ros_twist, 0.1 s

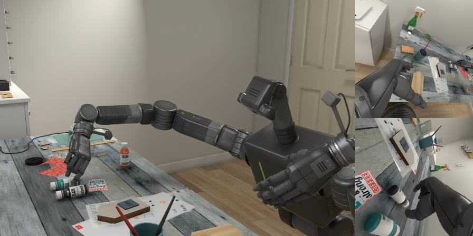R 727 -370 832, 53 0 -85, 0 100 0, 37, tips 15 11 124, 15 82 126, 6 43 74, -10 40 66, -21 39 59. L 432 241 998, -2 -88 -47, -90 -19 40, 96, tips 15 12 123, 21 -106 124, 4 -106 125, -13 -107 122, -28 -104 102. Camera 1010 806 1304, -49 -84 -23, -87 50 1

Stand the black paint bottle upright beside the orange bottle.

right_twist: {linear: {x: 0.022, y: 0.007, z: -0.024}, angular: {x: 0.00, y: 0.00, z: 0.00}}
right_gripper: {position: 0.037}
right_thumb: {thumb_x: 0.000, thumb_y: 0.000, thumb_z: 0.000}
right_index: {index_x: 0.000, index_y: 0.000, index_z: 0.000}
right_middle: {middle_x: 0.000, middle_y: 0.000, middle_z: 0.000}
right_ring: {ring_x: 0.000, ring_y: 0.000, ring_z: 0.000}
right_little: {little_x: 0.000, little_y: 0.000, little_z: 0.000}
left_twist: {linear: {x: -0.002, y: -0.004, z: 0.000}, angular: {x: 0.01, y: -0.02, z: 0.00}}
left_gripper: {position: 0.096}
left_thumb: {thumb_x: 0.000, thumb_y: 0.000, thumb_z: 0.000}
left_index: {index_x: 0.000, index_y: 0.000, index_z: 0.000}
left_middle: {middle_x: 0.000, middle_y: 0.000, middle_z: 0.000}
left_ring: {ring_x: 0.000, ring_y: 0.000, ring_z: 0.000}
left_little: {little_x: 0.000, little_y: 0.000, little_z: 0.000}
